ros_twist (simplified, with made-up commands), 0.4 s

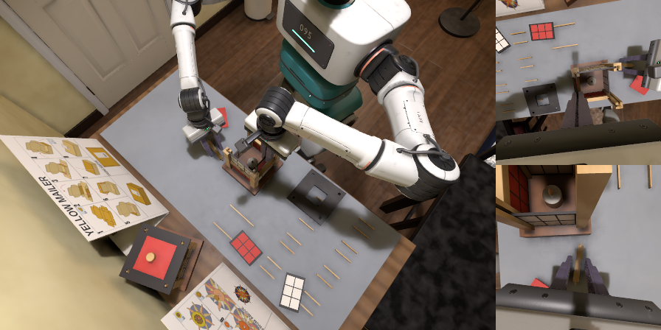R 500 12 22, -1 21 -98, 100 5 0, 32. L 407 195 204, 0 0 -100, 24 -97 0, 3. Base. Camera 601 396 894, -18 -29 -94, -83 56 -1

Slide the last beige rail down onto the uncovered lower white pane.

right_twist: {linear: {x: 0.000, y: 0.000, z: 0.000}, angular: {x: 0.00, y: 0.00, z: 0.00}}
right_gripper: {position: 0.007}
left_twist: {linear: {x: 0.000, y: -0.001, z: -0.111}, angular: {x: 0.00, y: 0.00, z: 0.00}}
left_gripper: {position: 0.000}
cmd_vel: {linear: {x: 0.000, y: 0.000}, angular: {z: 0.000}}
